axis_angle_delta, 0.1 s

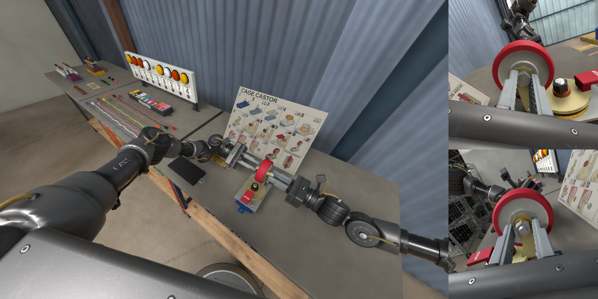R 491 -90 109, 43 90 0, 89 -43 -14, 27. L 524 -18 110, -42 -91 1, -78 36 -51, 18. Base. Camera 128 19 596, 68 16 -72, 23 -97 0

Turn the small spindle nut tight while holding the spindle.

right position: 0.1 0.0 0.0
left position: 0.1 0.0 -0.1; rotation: 0.76 -0.27 0.59 0.3; gripper: 0.9
base: 0.0 0.0 0.0
